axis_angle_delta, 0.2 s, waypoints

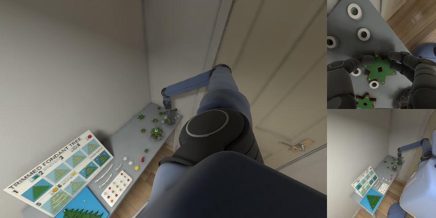R 471 -747 13, -14 -9 -99, -71 71 4, 35, tips 0 -29 158, 15 25 159, -15 33 160. Base. Head -55 43. Camera 101 -79 899, 42 -60 -68, -82 -57 0

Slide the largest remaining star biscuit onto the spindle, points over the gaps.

position: -0.1 0.1 0.4; rotation: -0.04 0.98 0.22 0.1; gripper: 3.2; thumb: 0.0 0.0 0.1; index: 0.0 -0.1 0.0; middle: 0.0 -0.1 0.0
base: 0.0 0.0 0.0
